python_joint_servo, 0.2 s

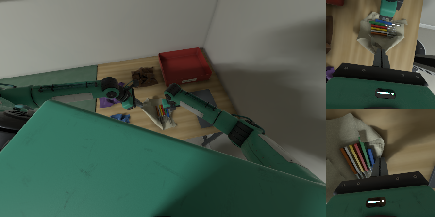R joints 44 2 -79 72 44 -83 39, 503 95 16, 0 0 -100, 50 -87 0, 2. L joints 20 69 -54 126 59 -49 -9, 415 254 150, 24 -43 -87, -87 -49 0, 2. Torso joints 788. Base. Head 18 62. Camera 116 23 779, 44 14 -88, 31 -95 0
right.servo_j([0.772, 0.031, -1.380, 1.257, 0.762, -1.448, 0.677])
right.gripper.move(0.002)
left.servo_j([0.348, 1.209, -0.940, 2.203, 1.026, -0.849, -0.162])
left.gripper.move(0.002)
torso.move(0.788)
base.move(0.000, 0.000, 0.000)
head.move(0.315, 1.082)

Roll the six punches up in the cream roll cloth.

right.servo_j([0.774, 0.035, -1.371, 1.271, 0.772, -1.453, 0.677])
right.gripper.move(0.001)
left.servo_j([0.348, 1.210, -0.940, 2.204, 1.027, -0.849, -0.162])
left.gripper.move(0.001)
head.move(0.313, 1.083)
